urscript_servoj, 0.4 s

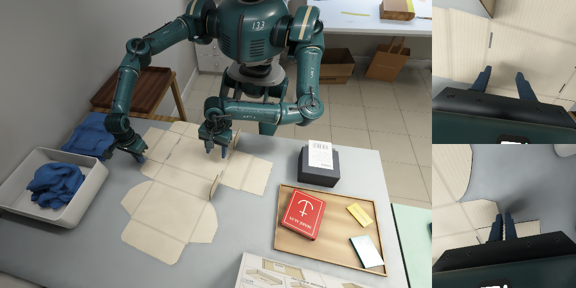R joints 92 22 -115 46 109 -74 20, 625 -240 29, 1 0 -100, 2 -100 0, 6. L joints 69 17 -71 87 65 -98 66, 497 37 52, 10 -2 -100, 2 -100 2, 53. Torso joints 352. Base. Camera 914 293 734, -52 -32 -79, -42 91 -9
servoj([1.6123, 0.3791, -2.0079, 0.7976, 1.9012, -1.2930, 0.3442]) # right
rq_move(240) # right
servoj([1.2127, 0.2936, -1.2345, 1.5232, 1.1301, -1.7138, 1.1455]) # left
rq_move(131) # left
set_torso([0.352])
set_base([0.000, 0.000, 0.0000])

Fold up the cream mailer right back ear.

servoj([1.5591, 0.3397, -2.0332, 0.7094, 1.9213, -1.2531, 0.2980]) # right
rq_move(254) # right
servoj([1.1545, 0.1958, -1.2921, 1.3703, 1.0389, -1.5978, 1.1143]) # left
rq_move(69) # left
set_torso([0.354])
set_base([0.000, 0.000, 0.0001])
